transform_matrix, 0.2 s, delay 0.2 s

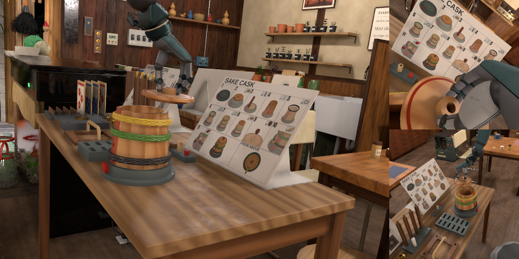R 532 200 240, -9 10 -99, 98 19 -7, 28, tips 15 22 124, 21 65 125, 4 65 126. Base. Camera 360 -691 323, 26 94 -20, 96 -25 9
matrix: -0.182 0.979 -0.087 0.532 0.977 0.190 0.100 0.200 0.115 -0.067 -0.991 0.240; gripper: 0.028; thumb: 0.015 0.022 0.124; index: 0.021 0.065 0.125; middle: 0.004 0.065 0.126
base: 0.000 0.000 0.000

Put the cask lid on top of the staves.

matrix: -0.279 0.957 -0.078 0.470 0.953 0.286 0.098 0.226 0.116 -0.047 -0.992 0.225; gripper: 0.013; thumb: 0.016 0.040 0.120; index: 0.020 0.054 0.122; middle: 0.004 0.058 0.123
